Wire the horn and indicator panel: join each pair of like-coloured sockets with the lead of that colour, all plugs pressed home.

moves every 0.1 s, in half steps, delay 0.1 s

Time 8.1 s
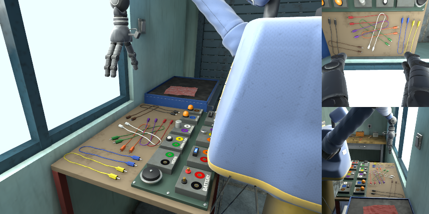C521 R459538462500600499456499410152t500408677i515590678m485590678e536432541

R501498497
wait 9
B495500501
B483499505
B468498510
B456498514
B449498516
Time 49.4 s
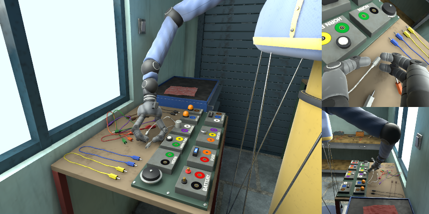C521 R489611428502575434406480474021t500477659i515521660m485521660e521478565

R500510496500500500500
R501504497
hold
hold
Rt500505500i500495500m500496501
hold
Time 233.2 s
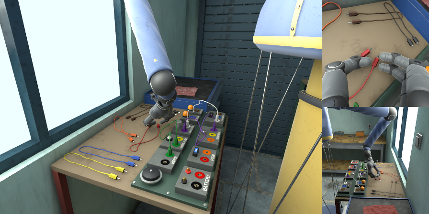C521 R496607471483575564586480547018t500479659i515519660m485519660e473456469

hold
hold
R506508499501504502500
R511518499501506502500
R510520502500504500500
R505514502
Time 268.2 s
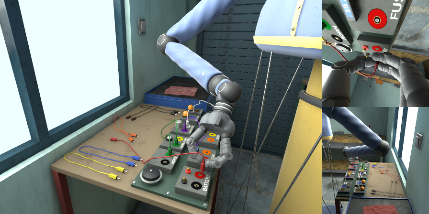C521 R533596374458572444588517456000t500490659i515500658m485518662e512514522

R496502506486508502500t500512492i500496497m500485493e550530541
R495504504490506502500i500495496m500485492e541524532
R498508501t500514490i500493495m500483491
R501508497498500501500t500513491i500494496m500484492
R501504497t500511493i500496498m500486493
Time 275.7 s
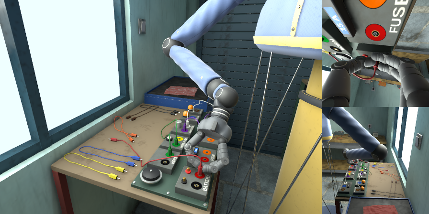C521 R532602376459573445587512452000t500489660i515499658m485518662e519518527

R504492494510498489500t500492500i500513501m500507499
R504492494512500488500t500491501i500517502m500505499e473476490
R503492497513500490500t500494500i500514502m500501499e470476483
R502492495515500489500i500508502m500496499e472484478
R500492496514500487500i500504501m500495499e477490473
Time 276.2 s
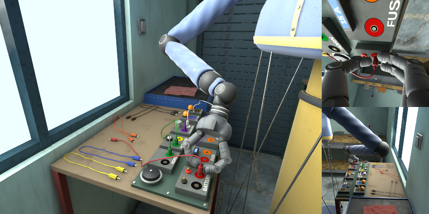C521 R533601375466581452588509453018t500479659i515517659m485524661e512513523

R501494497514500487500e478496466
R501494497514500487500e475498456
R501494497516500486500e466494441
R498492496519500484500e449478418
R497490495523500483500e431460400
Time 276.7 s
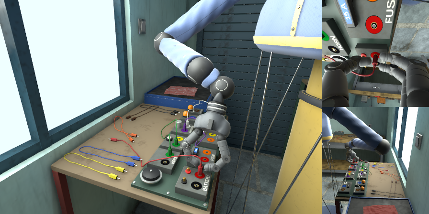C521 R533600374476589462589504454018t500479659i515519660m485520660e504511509

R497490495522500481500e440456400
R498490496524502480500e453464414
R499488494527502478500e446448406
R500484491532500474500e430414387
R498486492528500476500e442416403
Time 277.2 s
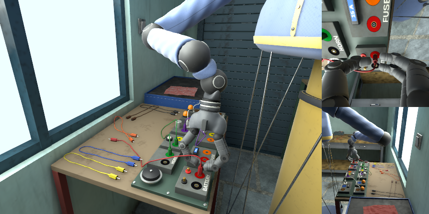C521 R533597374494598481589497454018t500479659i515519660m485520660e488497483

Re471452452
hold
R503496501502500499500
hold
hold
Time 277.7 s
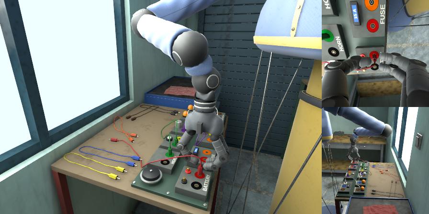C521 R533596373502600490588494453018t500479659i515519660m485520660e485491476

hold
hold
hold
R507496490e497494493
R510496484e491484480
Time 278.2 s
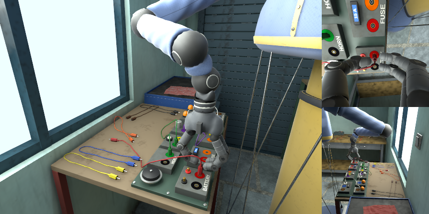C521 R533596373502600491588494453018t500479659i515519660m485520660e484490475

R509500487e489478481
R506504493e490478489
R504506498e491480495
R502508499e492482497
R502508499e491480495
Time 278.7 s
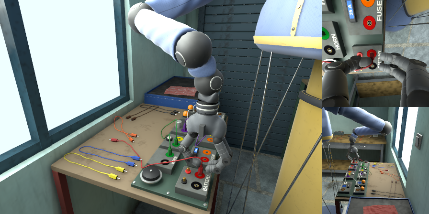C521 R534597371502600491588494453018t500479658i515519660m485520660e481485470

R502510499e494484496
R502510499e496494502
R502512499t500498503
R504512498500502500500t500497505
R504512498t500496506
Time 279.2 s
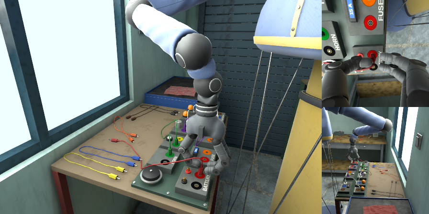C521 R534598371501600491588494453015t500482654i515519660m485520660e480482468

Rt500495507
Rt500494508
Rt500493508
Rt500492509
Rt500491509
R504516500497498499500t500491510
R503520503t500490510
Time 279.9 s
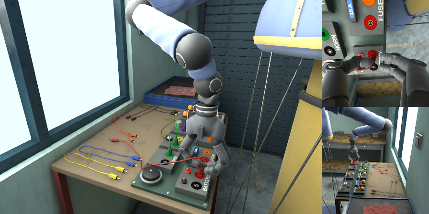C521 R534598371501600491588495453016t500481657i515519660m485520660e480482469

R503520503
Rt500490509
R505520502
Rt500489510
hold
Rt500488511
R505518502
R503508503t500487511
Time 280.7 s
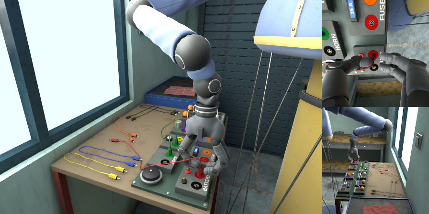C521 R533599371501600490588495453016t500481657i515519660m485520660e480482469

R502500504
R500502504t500487509
Rt500490506
Rt500506495
R503496497t500509492
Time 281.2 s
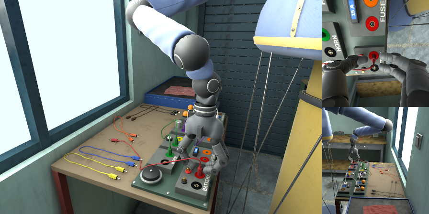C521 R533599372502599490588494453028t500469667i515519660m485520660e480482471

Rt500508493
hold
Rt500502499
R503500497
hold
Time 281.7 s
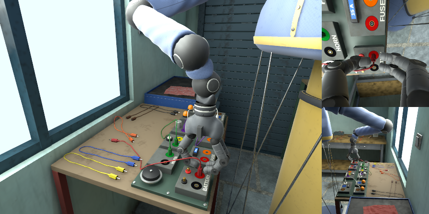C521 R533599372502599490588494453019t500479659i515519660m485520660e480482471

hold
hold
R497486499
R494474501501500502500
R494466501
R500460504
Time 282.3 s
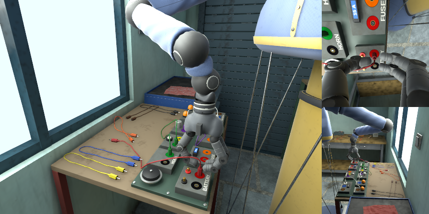C521 R532595372501599490588494453018t500479659i515519660m485520660e479479471

R515454524503500501500e484452503
R534450544504500500500e476420491
R542440553509500500500e477424489
R544432552509500500500e485440491
R537422542509500500500e486440489
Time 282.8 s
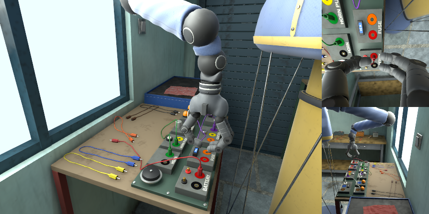C521 R537583380500600492588496453018t500479659i515519660m485520660e475466469

R520420535509498500500e486424484
R482452533509486505500e483408497
R445492534504472509500e492426526
R426512536504460514500e497458546
R421518539507450519500e498482547
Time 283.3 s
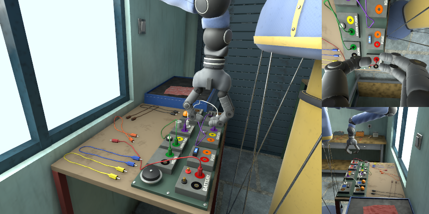C521 R534570393495600497594504467018t500479659i515519660m485520660e471444471

R421520539509444520500e502486537
R425522537512444521500e501488530
R426522534515444522500e498488525
R426522534517444523500e499490518
R427522534519446522500e499492516
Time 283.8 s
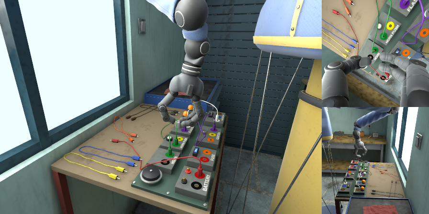C521 R513575403479598500597521515018t500479659i515519660m485520660e472441477

R430524535522448519500e501500517
R428526535526448519500e502516519
R427524534529446520500
R429526533531448519500
R427526534534450517500
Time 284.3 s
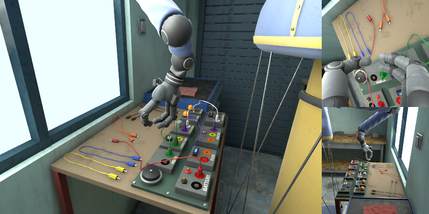C521 R492583413460592505571527565018t500479659i515519660m485520660e472442480

R429528533536452516500
R429530533537454514500e503518492
R432534534539458513500e503538503
R429538537541458512500e507546506
R428542535542462509500e508554516
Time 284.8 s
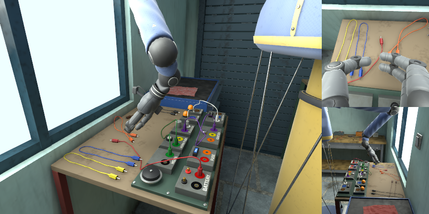C521 R468593424442580515527502596018t500479659i515519660m485520660e472448477

R430546535539466508500e514570540
R441552534528476507500e521578561
R455552532516486506500e522568571
R475534518e519546555
R494514505501498502500e513526538
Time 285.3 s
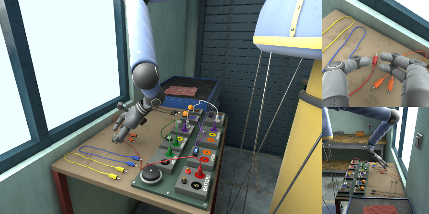C521 R452605433434572521505476597018t500479659i515519660m485520660e476463488

R501504497e510518526
Re509516524
hold
R502498499
hold
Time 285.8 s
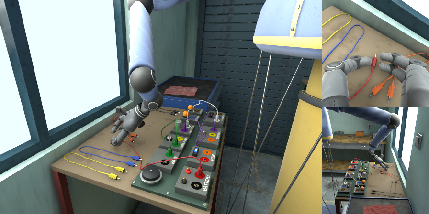C521 R450607434434572521504476597018t500479659i515519660m485520660e479469495

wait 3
R504496498
hold
R504496498
hold
hold
R506498493500498500500e503504507
R508500488e507514515
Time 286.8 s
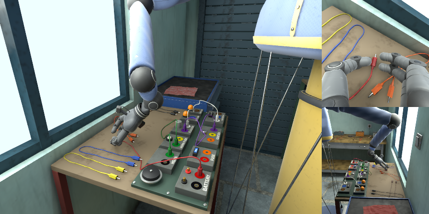C521 R450607434434572521504476597018t500479659i515519660m485520660e479469495

R507504492500498500500e510518517
R503506501e509514520
R499508503e506508513
R499512503
R501512502e505506506
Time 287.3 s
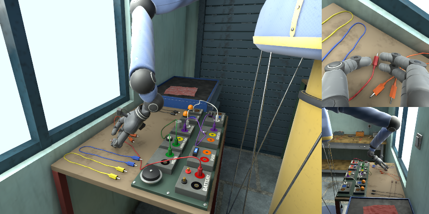C521 R451610434433572520503476597018t500479659i515519660m485520660e481473499

R503510501e506508513
R503504501e506506513
R503502501e502500504
hold
hold
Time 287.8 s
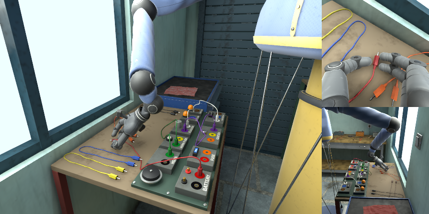C521 R450612434434572519503476597018t500479658i515519660m485520660e482475501

hold
R503500501t500503500i500496500m500496500
Rt500504500i500495500m500495500
Rt500504500
Rt500504500i500495500m500495500
Rt500503500i500495500m500495500
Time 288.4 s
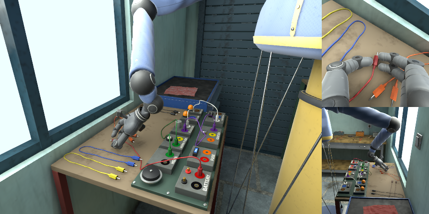C521 R450612435434572520502476597011t500483658i515515660m485518660e482475501

Rt500503500i500495500
Rt500503500i500495500m500495500
Rt500504500i500496500m500495500
Rt500504500i500497500m500494500
Rt500504500m500499500
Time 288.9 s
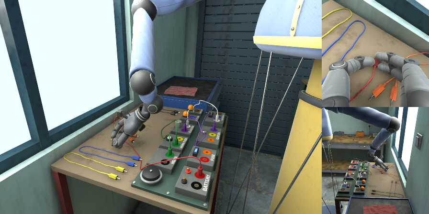C521 R451611435434572520502475597002t500488659i515508660m485517660e482475501

Rt500502497i500497498m500496498
Rt500510492i500491494m500489494
Rt500516487i500486491m500482491
Rt500518486i500487491m500480489
Rt500518487i500489493m500479489
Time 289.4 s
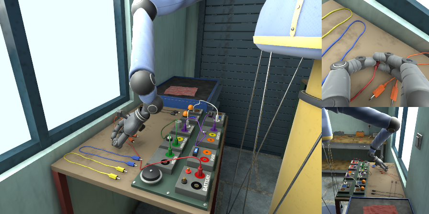C521 R450612434434572520502475597000t500490657i515501656m485519660e482475501

Rm500478489
hold
Rt500518487
R502500499
R502498499
R504484498
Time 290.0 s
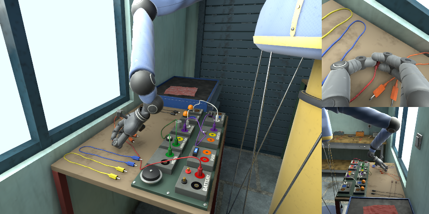C521 R451612434434572520502476597000t500491657i515500656m485519660e482475501

R507466497498502501500
R522440490494504501500t500516490i500492495m500479490
R538424482484508499500t500513492i500494496m500482491
R553426476469516495500
R563436473456526492500t500515490i500492495m500480490
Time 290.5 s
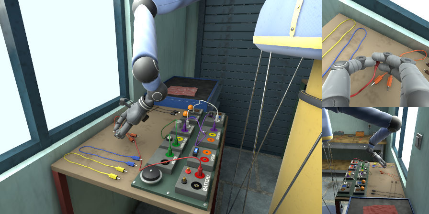C521 R458597431436576514509489599000t500490658i515500657m485518661e484471510

R568450471449532490500t500517488i500491494m500479489
R568460471446534488500t500519486i500489492m500477487
R568468471447536485500
R568472471449536486500t500520486i500489492m500476487
R569480468449538484500
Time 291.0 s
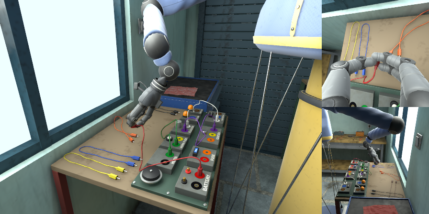C521 R476587424447585494541532585000t500491658i515500657m485518661e493473531

R571482467448542482500m500476486e554520579
R572484469450542483500
R572488469454542482500
R572492469456544481500
R573494466457544483500
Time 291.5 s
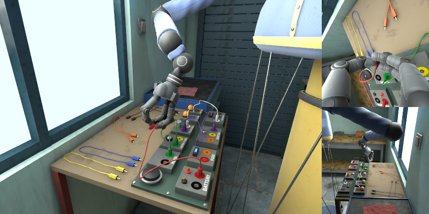C521 R495584416455586476576551541000t500491659i515500657m485518661e506482545

R574496466457544483500
R574498466458544482500e566548542
R573500466462544485500e564552534
R570502465465542486500
R559502470470536487500
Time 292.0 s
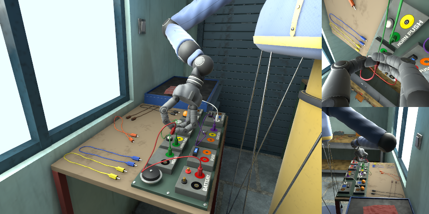C521 R515584407456582464589543487000t500491659i515500657m485519661e521498552

R548502475476528491500
R543504478480524494500
R541506479481524493500
R539508480482524495500e569576492
R538510478483522497500e575586481
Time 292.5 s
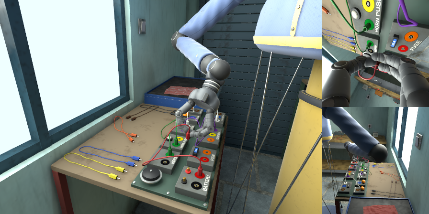C521 R527586401453579460586529458000t500491659i515500657m485519661e536515552

R538512482484522499500e564582468
R536514483486522498500e556576459
R542524481488522497500e560578454
R548538475488520499500e570580450
R543538478491514500500e558560460
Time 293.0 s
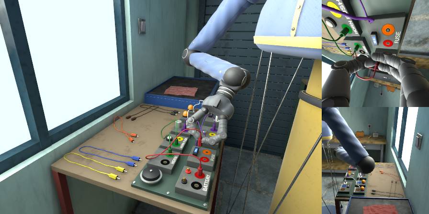C521 R538591396450576459577518439000t500491659i515500657m485519661e552536540

R525526488496508502500e531530481
R509512496t500518488i500489493e509508496
R503506497t500515491i500492495m500478488e502498504
R501502497t500512493i500494497m500481490e500498504
Rt500509495i500497498m500484492
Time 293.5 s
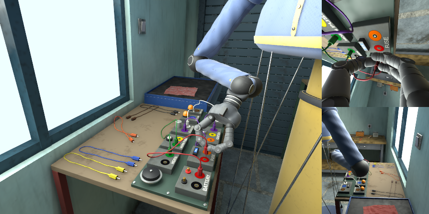C521 R540596394448575459575518436000t500490659i515500658m485518661e556540537

Rm500485492
hold
hold
hold
Re473486499
Re449478490
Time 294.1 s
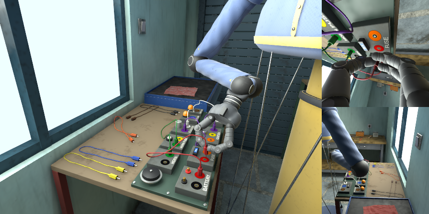C521 R541596394448575459575518436000t500490660i515500658m485517661e554539537

Re440476486
Re441478483
R504498498e442476480
Rt500511492i500495496m500484491e441476477
R504498498e442474474
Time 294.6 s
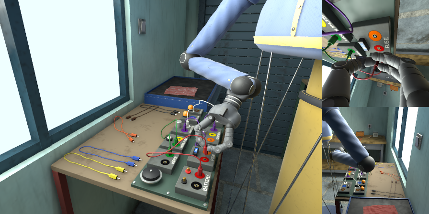C521 R541595394448575459575517436000t500490660i515500658m485517661e539534530

Rt500510493i500496497m500485492e444474473
Re445474471
Re445476468
Re445474466
Rt500511493i500495497m500484492e446472463
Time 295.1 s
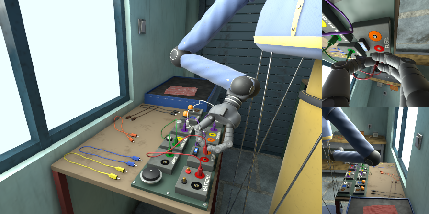C521 R541595394448575459575517436000t500490660i515500658m485517661e525528520

Rt500510493i500496497m500485492e453474465
Rt500511493i500495497m500484492
R502498499t500510493i500496497m500485492
hold
R504498498
